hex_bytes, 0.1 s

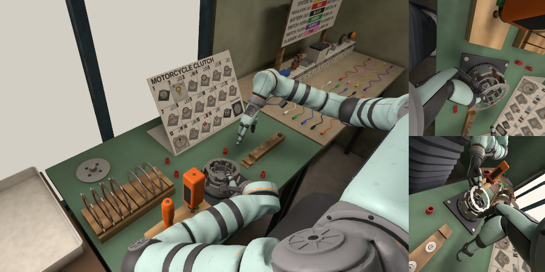R 180 593 699, 0 100 0, -65 0 -76, 57, tips 13 -8 104, 13 87 105, 5 36 63. L 107 609 520, -25 11 96, -2 -99 10, 0, tips 12 -33 104, 20 -42 105, 5 -43 105. Base. Camera 709, 4 65 76, 100 -6 0

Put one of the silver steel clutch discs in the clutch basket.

8008008008008008004A0800800800800800800800800800800800800800800800FFF800800800800800800800800800800800800
